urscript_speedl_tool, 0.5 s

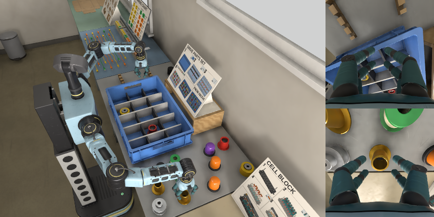R 95 1169 600, 0 100 0, 92 0 38, 56, tips 18 -37 132, 19 36 131, -19 36 131, -19 -36 131. L -162 1051 1442, 0 100 0, 100 0 -4, 19, tips 19 17 131, 19 -18 131, -19 -17 131, -19 18 131. Base. Camera 1241, -1 69 72, 100 1 0

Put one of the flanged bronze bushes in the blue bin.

speedl(in_tool([0.000, 0.001, 0.022, 0.00, 0.00, 0.00]), a=5) # right
rq_move(148) # right
set_thumb([0.000, 0.002, 0.000]) # right
set_index([0.000, 0.000, 0.000]) # right
set_middle([0.000, 0.000, -0.001]) # right
set_ring([0.000, 0.000, 0.000]) # right
speedl(in_tool([0.000, 0.000, 0.000, 0.00, 0.00, 0.00]), a=5) # left
rq_move(212) # left
set_thumb([0.000, 0.000, 0.000]) # left
set_index([0.000, 0.000, 0.000]) # left
set_middle([0.000, 0.000, 0.000]) # left
set_ring([0.000, 0.000, 0.000]) # left
set_base([0.000, 0.000, 0.000])
